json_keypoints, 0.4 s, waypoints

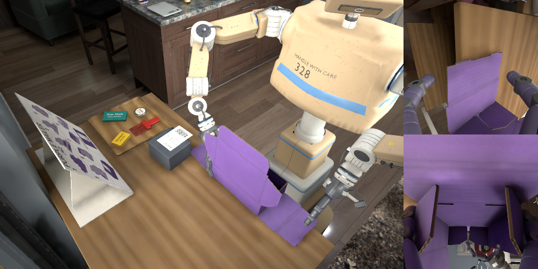R 443 -73 18, -2 71 -71, -100 -1 1, 126, tips 0 -79 144, 0 74 146. L 398 265 29, 64 -2 -77, 77 7 64, 100, tips 0 58 146, 0 -58 147. Base. Camera 944 376 830, -46 -54 -71, -77 64 1
{"right": {"points": [445.9, -157.6, 102.6, 516.4, -71.6, 16.7, 370.4, -73.7, 18.9], "thumb": [0.0, -78.6, 143.5], "index": [0.0, 73.7, 146.0]}, "left": {"points": [321.0, 266.4, 121.3, 443.8, 268.8, 67.2, 351.6, 260.2, -9.2], "thumb": [0.0, 58.4, 146.3], "index": [0.0, -58.2, 146.7]}, "base": [0.0, 0.0, 0.000]}

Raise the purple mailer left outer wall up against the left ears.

{"right": {"points": [444.5, -156.2, 97.9, 512.5, -70.8, 11.9, 372.3, -72.5, 13.7], "thumb": [0.0, -57.8, 150.2], "index": [0.0, 37.7, 152.8]}, "left": {"points": [343.5, 273.8, 139.2, 467.0, 264.6, 87.3, 375.3, 263.0, 9.3], "thumb": [0.0, 58.8, 145.8], "index": [0.0, -58.6, 146.6]}}
